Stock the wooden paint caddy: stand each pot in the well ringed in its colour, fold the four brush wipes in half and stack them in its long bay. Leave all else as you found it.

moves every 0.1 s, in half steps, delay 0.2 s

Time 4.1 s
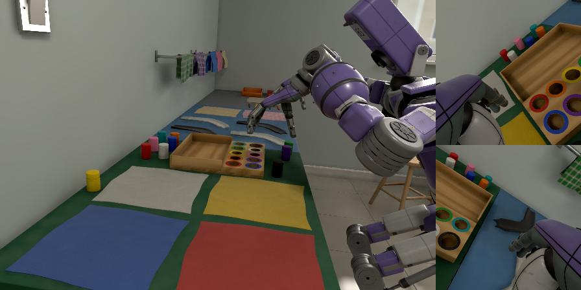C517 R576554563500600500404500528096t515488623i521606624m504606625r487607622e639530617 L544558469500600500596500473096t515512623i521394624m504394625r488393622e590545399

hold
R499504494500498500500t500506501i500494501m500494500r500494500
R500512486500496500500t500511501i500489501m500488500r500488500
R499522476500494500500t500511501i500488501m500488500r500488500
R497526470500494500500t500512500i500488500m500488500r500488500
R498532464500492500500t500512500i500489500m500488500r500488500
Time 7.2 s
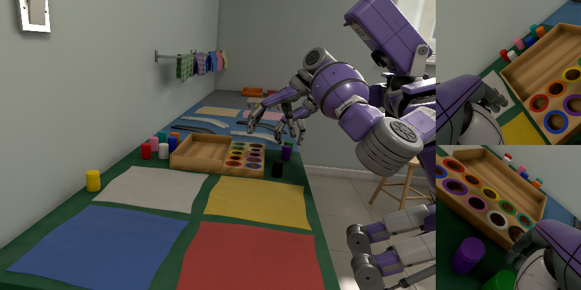C517 R575585538500600500400500508056t515511624i521582625m504582625r488583622e623545608 L544558469500600500596500473096t515512623i521394624m504394625r488393622e590545399

R500510500
hold
R500500500
hold
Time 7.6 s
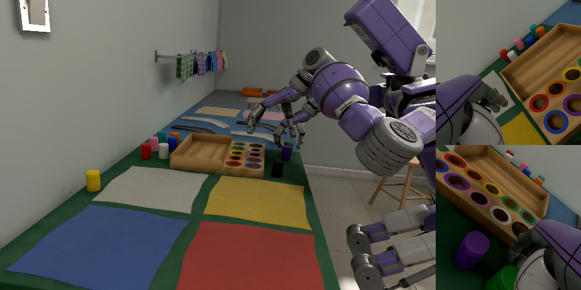C517 R575588538500600500400500508056t515511624i521582625m504582625r488583622e624547608 L544558469500600500596500473096t515512623i521394624m504394625r488393622e590545399

Rt500503500i500497500m500497500r500497500
Rt500509500i500492500m500491500r500492500
Rt500512500i500488500m500488500r500488500
Rt500511500i500488500m500488500r500488500
Rt500509500i500495500m500495500r500495500
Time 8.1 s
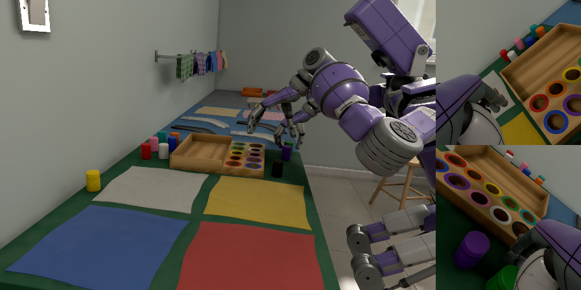C517 R575588538500600500400500508045t515517624i521577625m504576625r488578622e624547608 L544558469500600500596500473096t515512623i521394624m504394625r488393622e590545399

Rt500503500i500495500m500495500r500495500
Rt500501499i500498499m500499499r500494500
Rt500506498i500495499m500497499
Rt501513496i500493498m500497498
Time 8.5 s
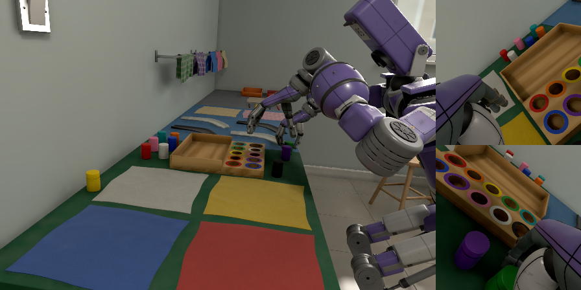C517 R575588538500600500400500508030t515524625i521569626m504569626r488568622e624547608 L544558469500600500596500473096t515512623i521394624m504394625r488393622e590545399

Rt501513497m500496499
Rt501513497i499492498m500495498r500499500
hold
Rr500499500
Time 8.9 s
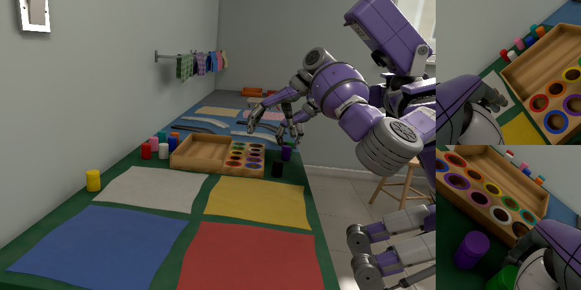C517 R575588538500600500400500508028t515526624i521568625m504568625r488563622e624547608 L544558469500600500596500473096t515512623i521394624m504394625r488393622e590545399

Rm501495499
hold
R500496500
R500480500
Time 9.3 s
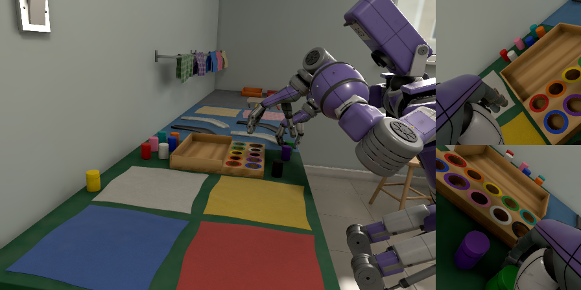C517 R575588538500600500400500508027t515525624i521568625m504568625r488562622e624547608 L544558469500600500596500473096t515512623i521394624m504394625r488393622e590545399

R500460500
R496444500e492464499
R488438497e488458497
R468448494
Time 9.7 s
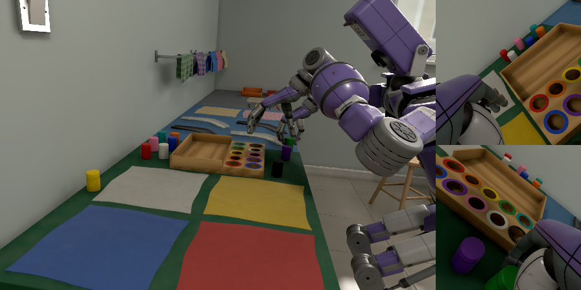C517 R575583538500600500400500508027t515525624i521568625m504568625r488562622e623545608 L544558469500600500596500473096t515512623i521394624m504394625r488393622e590545399

R449462492
R429480488
R419492487
R413500486
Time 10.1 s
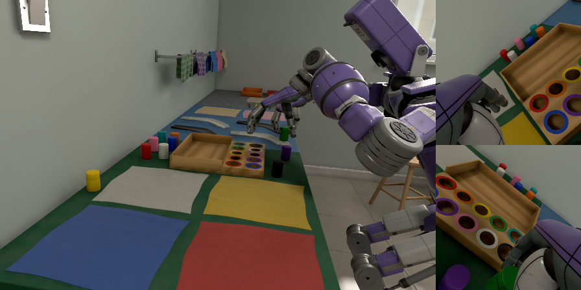C517 R567573537500600500400500508027t515525624i521568625m504568625r488562622e620538606 L544558469500600500596500473096t515512623i521394624m504394625r488393622e589545399

R411500486e464496462
R411500484e465494458
R413498484e465496456
R415500486e467498456
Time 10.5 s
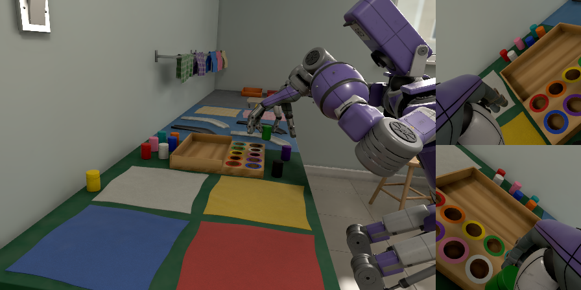C517 R549573534501600500400501508027t515525624i521568625m504568625r488562622e612538598 L544558469500600500596500473096t515512623i521394624m504394625r488393622e589545399

R421502489
R431504490
R447510490
R466520494
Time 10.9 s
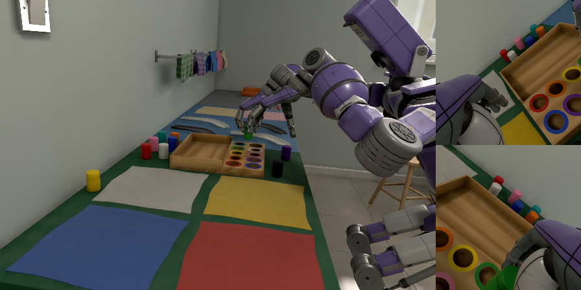C517 R535573531501600500400501508027t515525624i521568625m504568625r488562622e605537588 L544558469500600500596500473096t515512623i521394624m504394625r488393622e589546399

R482530498
R494532499
R498528500
R500516500
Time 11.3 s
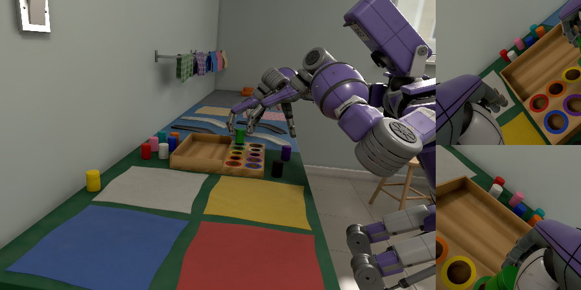C517 R526577530500600500400500508027t515525624i521568625m504568625r488562622e602539583 L544558469500600500596500473096t515512623i521394624m504394625r488393622e589546399

hold
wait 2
R500502500
R498506500
R498508500
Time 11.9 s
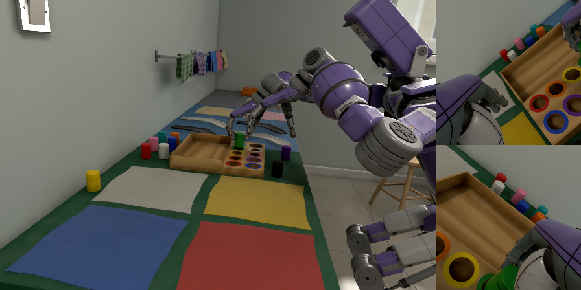C517 R526580530500600500400500508027t515525624i521568625m504568625r488562622e602541583 L544558469500600500596500473096t515512623i521394624m504394625r488393622e589546399

R500506500
R500508500
R500510500
R500512500
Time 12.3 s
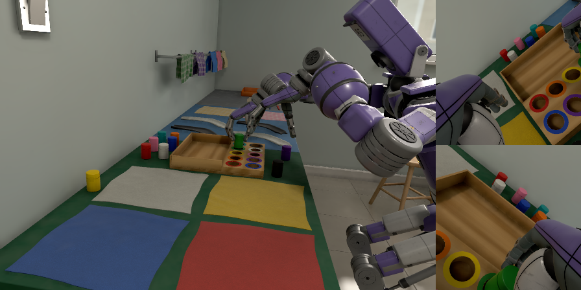C517 R526581530500600500400500508027t515525624i521568625m504568625r488562622e602542583 L544558469500600500596500473096t515512623i521394624m504394625r488393622e589546399

R500510500
R500512500
R500510500
R500512500
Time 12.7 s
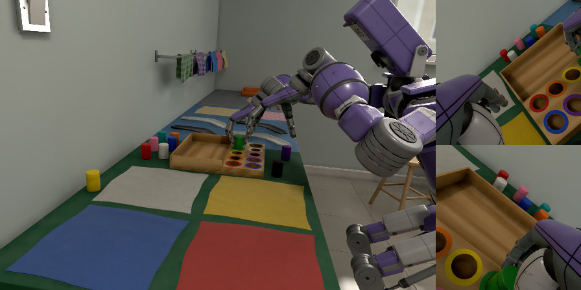C517 R526583530500600500400500508027t515525624i521568625m504568625r488562622e602543583 L544558469500600500596500473096t515512623i521394624m504394625r488393622e589546399

R500510500e502498502
hold
hold
hold
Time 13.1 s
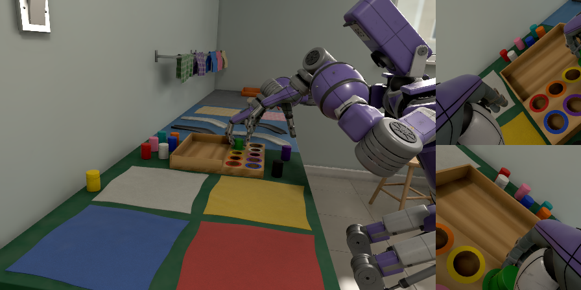C517 R526586530500600500400500508027t515525624i521567625m504568625r488562622e602544583 L544558469500600500596500473096t515512623i521394624m504394625r488393622e589546399

Rt500506499i500496499m500497499
Rt500501500i500500501m500499500
Rt500499500i500501500m500501500r500501500
Rt500499500i500502500m500502500r500502500
Rt500498500i500502500m500503500r500503500
Rt500497500i500503500m500503500r500504500
R500500500t500491500i500508500m500509500r500511500
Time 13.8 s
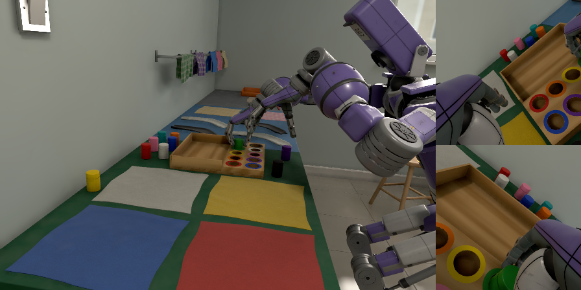C517 R526586530500600500400500508031t515523624i521570625m504570625r488564622e602544583 L544558469500600500596500473096t515512623i521394624m504394625r488393622e589546399

Ri500508500r500514500
Ri500506500
hold
hold
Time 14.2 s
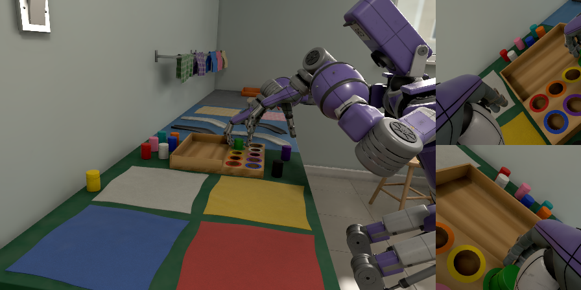C517 R526586530500600500400500508047t515515624i521577626m504578625r488577622e602544583 L544558469500600500596500473096t515512623i521394624m504394625r488393622e589546399

Rr500501500
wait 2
R500486500 L504504504t500495501i500505501m500506500r500506500
R500470500 L505510507t500489501i500511501m500511500r500511500
R500452500 L507514509t500489501i500512501m500512500r500512500
R502444502 L509516511t500488500i500512500m500512500r500512500
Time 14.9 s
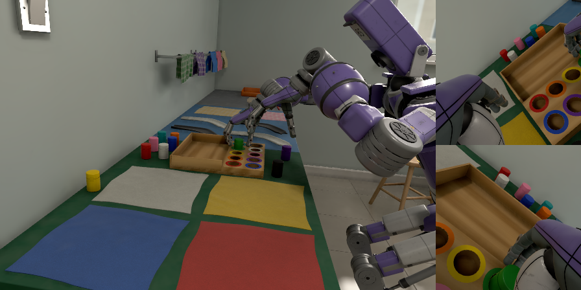C517 R526585530500600500400500508050t515514624i521579626m504579625r488580622e602543583 L544558469500600500596500473096t515511623i521396625m504395625r488395622e589546399

R508440517 L511518513t500488500i500511500m500512500r500512500
R518448534 L510518515t500492500i500505500m500507500r500507500
R530464556500502500500e530480550 L512520517t500488500i500505500r500506500
R540480571500504500500e541488561 L512522517t500499500i500501500m500502500r500502500
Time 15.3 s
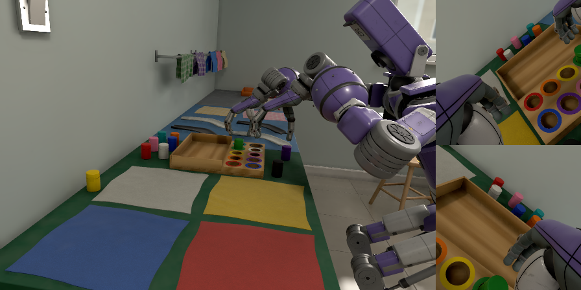C517 R527575531500600500400500508050t515514624i521579626m504579625r488580622e602539584 L546561471500600500596500473068t515495624i521412626m504411625r488411622e589547399

R545488582500504500500e551496568 L512524517t500498500i500504500m500504500r500503500
R545488582500504500500e551500562 L512522517t501487498i500508499m500506499r500502500
R545488584500504498500e559500563 L512522516t500499500i500501500m500502500
R543488583500504498500e560498557 L512520516i500499500
